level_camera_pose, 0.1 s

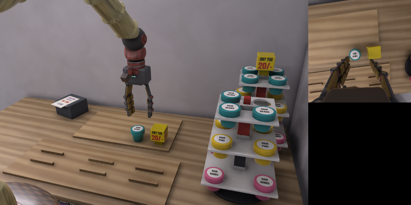R -72 467 903, 1 100 -1, 92 -1 -39, 67. Base. Camera 618, -2 43 90, 100 4 0
R482617476501600499592499461067 B500500500

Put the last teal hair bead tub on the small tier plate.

R478625480501600500590499455067
